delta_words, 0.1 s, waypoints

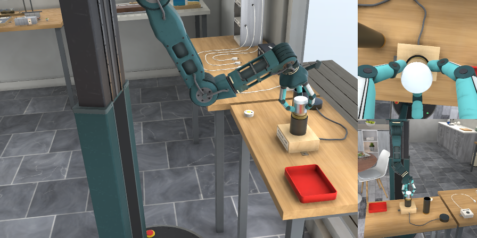R 390 623 1225, 31 95 6, -30 15 -94, 42, tips 0 -30 151, 24 14 151, -26 15 151. Base. Camera 1579, -2 47 88, 100 5 0

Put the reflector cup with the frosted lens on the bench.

R up 15 tipaway 0 close 15t500511496i485492494m515491494
